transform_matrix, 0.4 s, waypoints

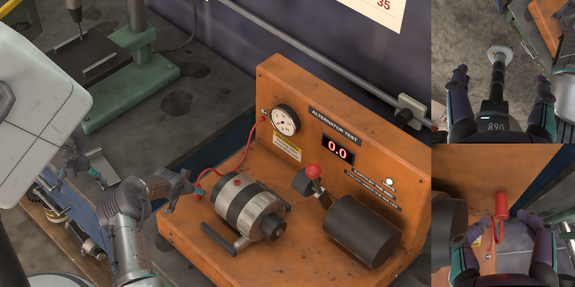R 517 -219 62, 56 -25 -79, 41 91 0, 36, tips 0 -24 96, 8 23 97, -8 23 97. L 325 -17 308, 0 0 -100, 0 -100 0, 83, tips 0 50 96, 8 -49 97, -8 -49 97. Camera -553 -366 1394, 68 5 -74, 4 -100 -4
right matrix: -0.722 0.407 0.560 0.517 0.320 0.913 -0.252 -0.219 -0.614 -0.002 -0.790 0.062; gripper: 0.036; thumb: 0.000 -0.024 0.096; index: 0.008 0.023 0.097; middle: -0.008 0.023 0.097
left matrix: 1.000 0.001 0.000 0.325 0.001 -1.000 0.000 -0.017 0.000 0.000 -1.000 0.308; gripper: 0.083; thumb: 0.000 0.050 0.096; index: 0.008 -0.049 0.097; middle: -0.008 -0.049 0.097

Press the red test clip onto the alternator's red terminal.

right matrix: -0.717 0.408 0.565 0.525 0.319 0.913 -0.255 -0.226 -0.620 -0.003 -0.785 0.047; gripper: 0.038; thumb: 0.000 -0.025 0.096; index: 0.008 0.024 0.097; middle: -0.008 0.024 0.097
left matrix: 1.000 0.001 0.000 0.325 0.001 -1.000 0.000 -0.017 0.000 0.000 -1.000 0.307
